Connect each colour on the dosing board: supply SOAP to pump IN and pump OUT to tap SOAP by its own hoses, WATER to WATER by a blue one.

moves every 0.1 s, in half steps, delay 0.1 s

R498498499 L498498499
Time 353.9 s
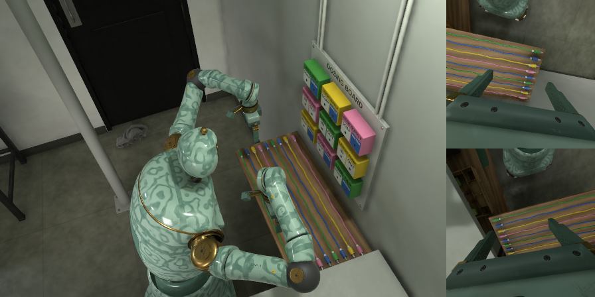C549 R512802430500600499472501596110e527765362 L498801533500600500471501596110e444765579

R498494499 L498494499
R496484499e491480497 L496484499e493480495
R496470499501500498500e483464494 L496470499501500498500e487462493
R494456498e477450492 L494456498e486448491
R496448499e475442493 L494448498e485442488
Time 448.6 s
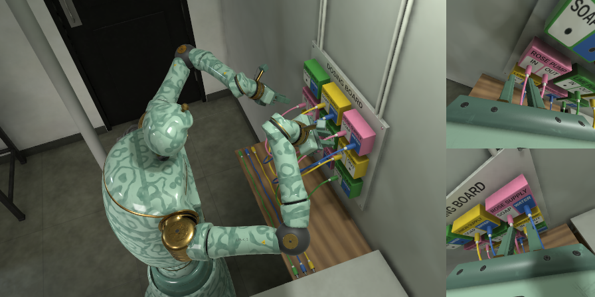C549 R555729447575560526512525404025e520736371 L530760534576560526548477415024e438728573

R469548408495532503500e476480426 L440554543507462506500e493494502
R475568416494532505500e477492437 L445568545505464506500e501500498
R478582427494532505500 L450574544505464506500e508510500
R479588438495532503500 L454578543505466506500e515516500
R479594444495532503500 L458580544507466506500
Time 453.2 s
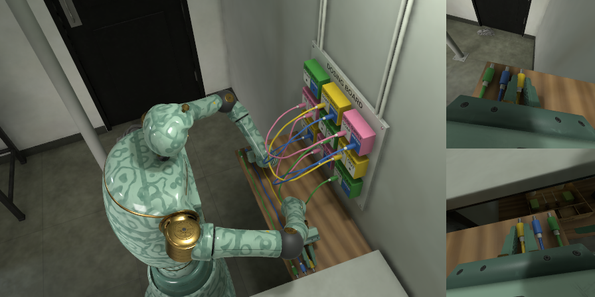C549 R545850406526560424405500467015e520774390 L498850550475560576595500531014e472771548

R506464514504494495500 L514464494500508494500
R521474523507486490500 L529474500499516489500
R534486527511478484500 L543488510499524483500
R538494528513474483500 L551496517499530481500
R540496528514472481500 L553496519497534480500
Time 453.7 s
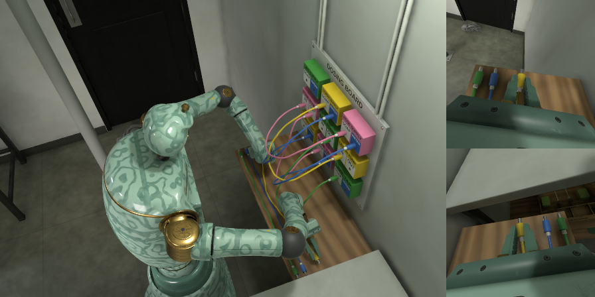C549 R550844411540562432411510456015e521769389 L505844551492562578598491518014e471767551

R536492527516470482500 L550492521494534479500
R530488525515470484500 L547486518491534481500
R522480525515468484500 L540476514492536483500
R515474521515468486500 L533466508492538485500
R500462515514468489500 L518456497489538488500
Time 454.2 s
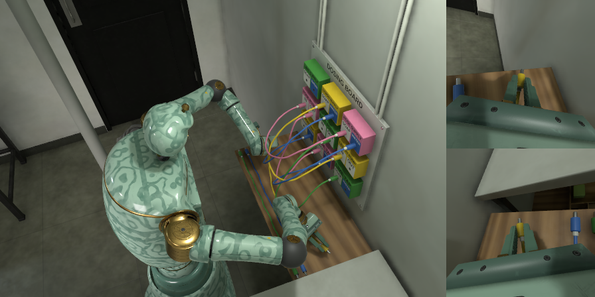C549 R558840419567561459431532435015e521768379 L519839556529565570595475484014e460765563

R486454506514466494500 L501450484490538493500
R471444498513466498500 L483442466491538495500
R461434491510466501500 L470438454492538498500
R462420489507464504500 L464434446493536502500
R468412489507462506500 L467432442495536503500
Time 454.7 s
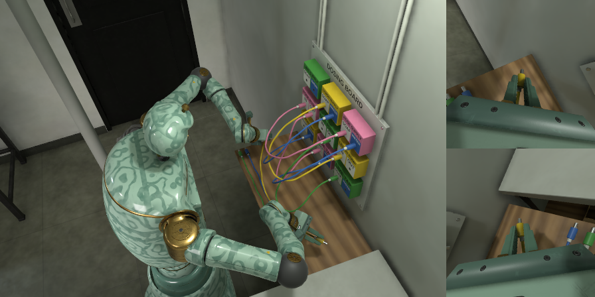C549 R551826419576563486453540421015e519761364 L515826548551569551585469457014e449758571

R480402490507462506500 L476432445497536503500
R492394493507464506500e448438414 L487432452499534504500
R506392500505464506500e446442428 L501436461501532502500
R519390508504464501500 L515442469502532501500
R528394519505464497500 L529450479505530497500
